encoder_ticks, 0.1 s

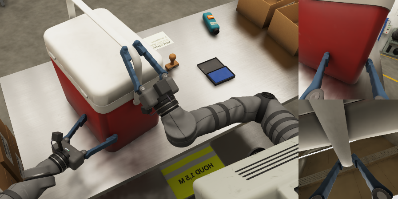R joints 67 18 -75 125 -14 -92 -75, 545 56 1305, 83 25 49, -30 95 3, 24. L joints 76 73 -104 113 27 21 -146, 545 188 993, 55 -82 -17, -83 -55 0, 124. Camera -25 222 1822, 59 -22 -78, -35 -94 0
2810,2249,1198,3466,1886,1006,1199,24,2909,2875,866,3336,2351,2283,382,124

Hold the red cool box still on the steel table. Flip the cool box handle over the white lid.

2712,2255,1286,3478,1855,977,1336,22,2917,2869,860,3331,2345,2282,392,124
